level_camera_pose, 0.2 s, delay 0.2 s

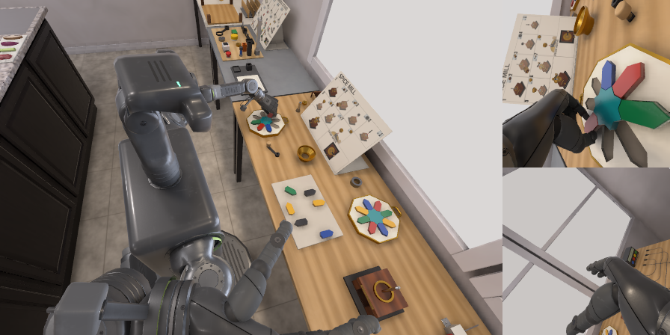R 90 258 46, 79 -3 61, 61 2 -79, 96, tips 15 -12 123, 21 106 124, 4 106 125, -13 107 122, -28 104 102. L 161 842 962, 26 88 41, -85 1 52, 13, tips 16 -27 124, 15 -64 126, 7 -45 63, -10 -43 56, -22 -42 51. Base. Camera 1695, 5 82 58, 100 -6 0
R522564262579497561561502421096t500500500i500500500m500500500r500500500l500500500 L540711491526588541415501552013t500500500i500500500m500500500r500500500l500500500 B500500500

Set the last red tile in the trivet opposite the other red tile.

L540710491526588541415501552017t500503500i500497500
